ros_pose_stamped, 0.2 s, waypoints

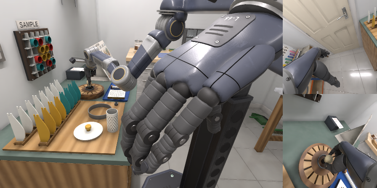R 431 -568 88, 0 0 -100, 10 -99 0, 16, tips 15 27 124, 15 69 125, 7 45 63, -10 42 56, -22 41 51. L 361 312 358, 0 0 -100, -100 0 0, 96, tips 15 12 123, 21 -106 124, 4 -106 125, -13 -107 122, -28 -104 102. Base. Camera 461 433 485, -34 -83 -44, -93 35 5
right_pose: {position: {x: 0.4307, y: -0.5684, z: 0.0884}, orientation: {x: -0.999, y: -0.052, z: -0.002, w: 0.001}}
right_gripper: {position: 0.0156}
right_thumb: {thumb_x: 0.0154, thumb_y: 0.0266, thumb_z: 0.1242}
right_index: {index_x: 0.0148, index_y: 0.0693, index_z: 0.1252}
right_middle: {middle_x: 0.0066, middle_y: 0.0449, middle_z: 0.0632}
right_ring: {ring_x: -0.0101, ring_y: 0.0416, ring_z: 0.0564}
right_little: {little_x: -0.0217, little_y: 0.0413, little_z: 0.0511}
left_pose: {position: {x: 0.3610, y: 0.3117, z: 0.3583}, orientation: {x: 0.707, y: -0.707, z: 0.000, w: 0.001}}
left_gripper: {position: 0.0960}
left_thumb: {thumb_x: 0.0151, thumb_y: 0.0120, thumb_z: 0.1231}
left_index: {index_x: 0.0211, index_y: -0.1057, index_z: 0.1242}
left_middle: {middle_x: 0.0040, middle_y: -0.1062, middle_z: 0.1253}
left_ring: {ring_x: -0.0125, ring_y: -0.1069, ring_z: 0.1215}
left_little: {little_x: -0.0281, little_y: -0.1044, little_z: 0.1022}
base: {forward: 0.0000, left: 0.0000, turn_left: 0.000}

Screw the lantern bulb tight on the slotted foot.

right_pose: {position: {x: 0.4306, y: -0.5683, z: 0.0871}, orientation: {x: -0.987, y: 0.161, z: 0.003, w: 0.000}}
right_gripper: {position: 0.0016}
right_thumb: {thumb_x: 0.0163, thumb_y: 0.0376, thumb_z: 0.1216}
right_index: {index_x: 0.0165, index_y: 0.0568, index_z: 0.1230}
right_middle: {middle_x: 0.0067, middle_y: 0.0450, middle_z: 0.0632}
right_ring: {ring_x: -0.0100, ring_y: 0.0432, ring_z: 0.0557}
right_little: {little_x: -0.0215, little_y: 0.0421, little_z: 0.0503}
left_pose: {position: {x: 0.3609, y: 0.3112, z: 0.3586}, orientation: {x: 0.707, y: -0.707, z: -0.001, w: 0.001}}
base: {forward: -0.0002, left: 0.0002, turn_left: 0.001}
